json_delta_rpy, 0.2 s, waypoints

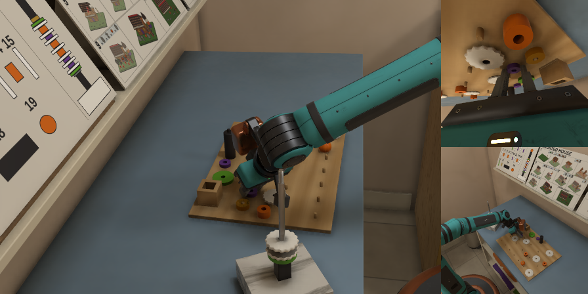R 621 26 846, 39 -42 -82, 73 68 0, 26. Camera 423 1002 1564, 22 -83 -52, -97 -22 -7

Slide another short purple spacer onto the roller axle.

{"arm": {"position": {"x": -0.3, "y": 1.8, "z": 22.7}, "grip": 0.00}}
